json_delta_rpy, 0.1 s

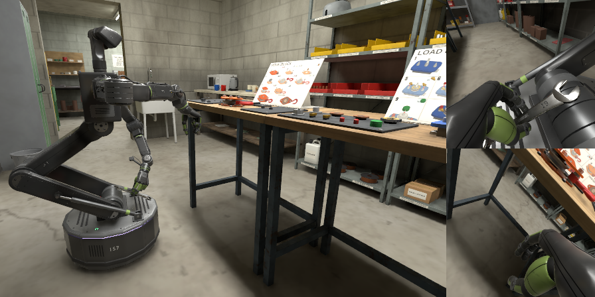R 414 -294 754, 0 0 -100, 92 40 1, 36, tips 15 21 125, 24 72 125, 6 72 125, -10 40 66, -21 39 60. L 122 -10 346, -53 -8 -84, -7 100 -4, 15, tips 15 -30 124, 23 -60 126, 6 -61 125, -10 -43 56, -22 -42 51. Base. Camera 84 -1472 996, 38 89 -26, 92 -39 1

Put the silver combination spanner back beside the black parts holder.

{"left": {"position": {"x": 5.7, "y": 0.7, "z": 8.8}, "grip": 0.01}}
